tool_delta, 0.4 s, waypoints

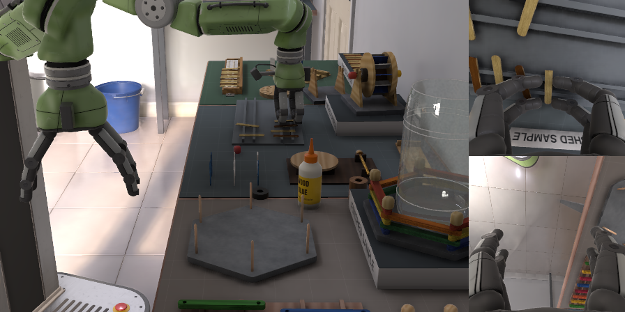R -223 374 792, 0 100 0, 99 0 11, 126, tips 18 -74 147, 18 74 147, -18 74 147, -18 -74 147. L 123 492 1379, 0 100 0, -7 0 100, 13, tips 18 15 131, 18 -14 131, -18 -14 131, -18 15 131. Base. Camera 503, 0 39 92, 100 1 0

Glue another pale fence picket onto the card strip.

R501500500 L500500500500501499489t500495500i500505500m500507500r500494500 B499500500
